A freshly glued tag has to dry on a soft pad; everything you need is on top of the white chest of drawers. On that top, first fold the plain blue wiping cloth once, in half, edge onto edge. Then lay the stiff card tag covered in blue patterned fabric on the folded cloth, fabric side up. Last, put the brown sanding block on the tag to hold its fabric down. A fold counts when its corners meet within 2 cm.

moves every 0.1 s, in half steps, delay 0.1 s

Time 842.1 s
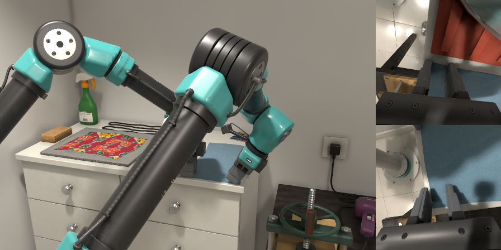C518 R530618488448584518532499595027 L500622499500600500528500596025

R498506500498500500490 L502504500500500500490
R498504500500500500490 L500504500500500500490
R500504500500500500492 L500504500500500500492
R500504500498500500493 L500504500500500500493
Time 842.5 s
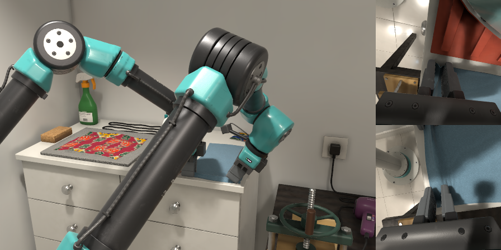C518 R530618488449584518532499595009 L500622499500600500528500596011

L500504500500500500495
R500504500500500500495
hold
hold
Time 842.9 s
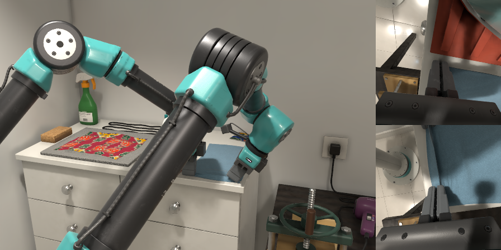C518 R530618488449584518532500595002 L500622499500600500528500596002

R497482496 L497482495
R496458491 L496458489
R494440481 L494440481
R493436475 L491436475500502500500
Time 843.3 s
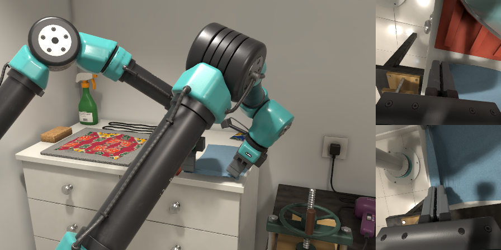C518 R530612487449584518532500595002 L500616497500600500528500596002

R490432471 L488434470500504500500
R489434467 L489434467500504500500
R489434467 L489434467500504502500
R490436469 L488436470
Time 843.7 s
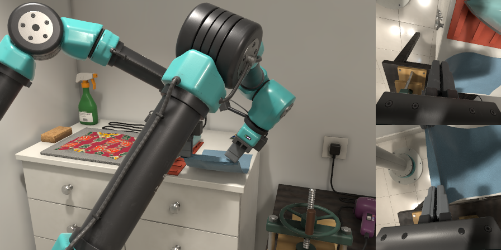C518 R527598480449584518532500595002 L497601491501600500530500595002

R490446473 L491446475500502500500
R494464481 L494464481
R498482490 L496482491500502500500
hold
